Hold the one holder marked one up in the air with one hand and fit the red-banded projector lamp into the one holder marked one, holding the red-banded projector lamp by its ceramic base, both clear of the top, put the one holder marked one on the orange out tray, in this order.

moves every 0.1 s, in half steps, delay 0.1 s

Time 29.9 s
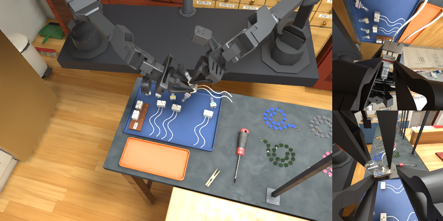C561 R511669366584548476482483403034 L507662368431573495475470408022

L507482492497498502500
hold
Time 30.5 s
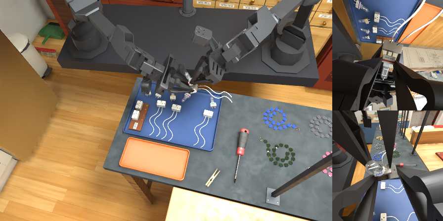C561 R511669366584548476482483403034 L507662368432573495475470408022

hold
hold
hold
L508484491498496504500
L507484489
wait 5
L508484488
R504460502495500494500 L510484487497496502500
R498440497493502491500 L513490484498496501500
R491420495488504489500 L516494482499494498500
R489414493487504487500 L518498481
R488412494 L518498481
hold
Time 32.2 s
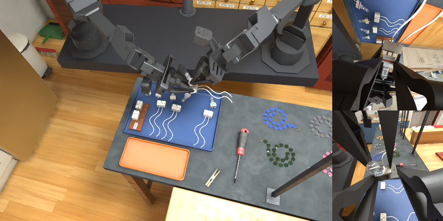C561 R511669365584548476482483403034 L508662367432573495475470408022

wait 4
R492414503489500486500 L518498481
R499416511490498487500 L518498478497494500500
R498418514
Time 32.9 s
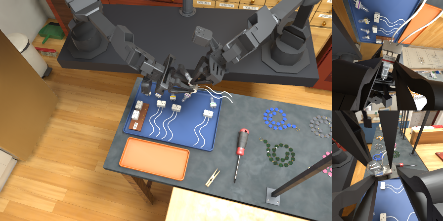C561 R511669366584548476482483403034 L508662367432573495475470408022

R498420514491498489500 L517496479
L517496479
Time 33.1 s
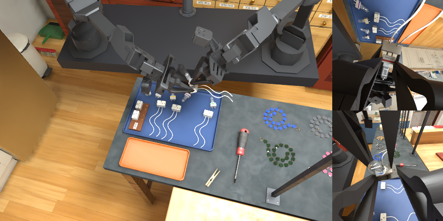C561 R511669366584548476482483403034 L508662367431573495475470408022

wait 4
R502416512486498488500 L513500487496498498500
R502414512481496489500 L511504494498500497500
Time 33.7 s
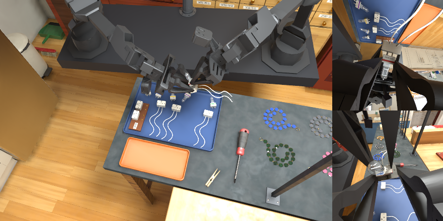C561 R511669366584548477483483403034 L508662367431573495475471408022

R503412510480496488500 L510506497498502497500
R502408509480498488500 L512508496
